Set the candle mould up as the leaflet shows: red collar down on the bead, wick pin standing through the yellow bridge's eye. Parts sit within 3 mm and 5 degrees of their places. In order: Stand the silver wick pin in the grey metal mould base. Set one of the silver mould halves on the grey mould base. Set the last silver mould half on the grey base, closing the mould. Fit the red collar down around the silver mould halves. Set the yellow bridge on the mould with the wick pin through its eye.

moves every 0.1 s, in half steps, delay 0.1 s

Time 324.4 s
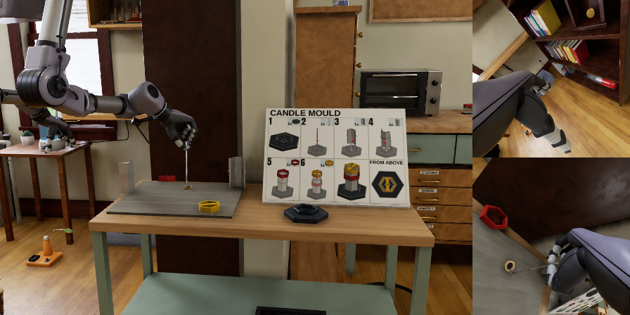C513 R457574590544588481540500592000t515539608i521553609m505544565r488541558l473539553e380517513 L328585657500600500452500412096t515512623i526395624m505394625r484394622l460398603e293516562

hold
hold
hold
hold
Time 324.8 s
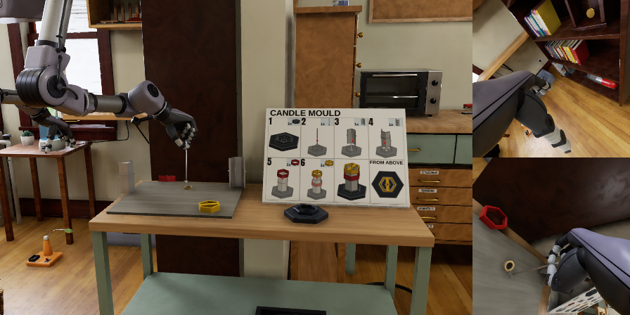C513 R457574590544588481540500592000t515539608i521552609m505545565r488542557l472540552e380517513 L328585657500600500452500412096t515512623i526395624m505394625r484394622l460398603e293516562

R518498488501506498500
R538498475502512497500
R559496457502516497500
R571496446504520498500
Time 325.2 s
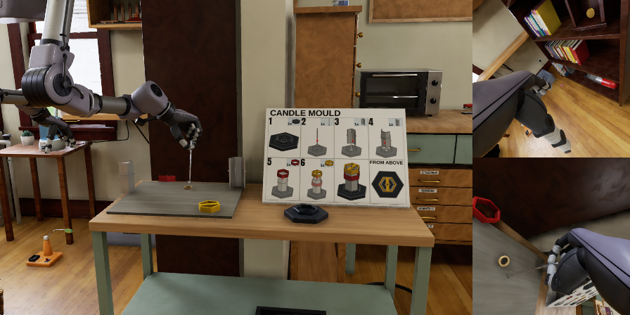C513 R463573586544587479546498589000t515539608i521552609m505545565r488542557l472540552e385517510 L328585657500600500452500412096t515512623i526395624m505394625r484394622l460398603e293516562

R588496436504524498500
R599494429503528495500
R604494425503530495500
R600494427503530495500
